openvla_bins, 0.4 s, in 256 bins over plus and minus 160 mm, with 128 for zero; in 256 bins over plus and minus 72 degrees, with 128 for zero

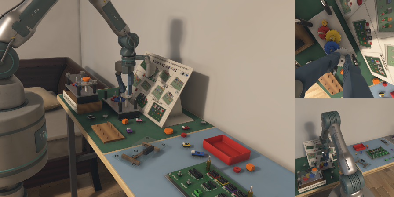R -94 -32 1362, -2 95 32, 96 11 -24, 14. Base. Camera 1363, 5 -94 -35

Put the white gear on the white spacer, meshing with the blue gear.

128 135 130 128 128 128 26 128 128 128
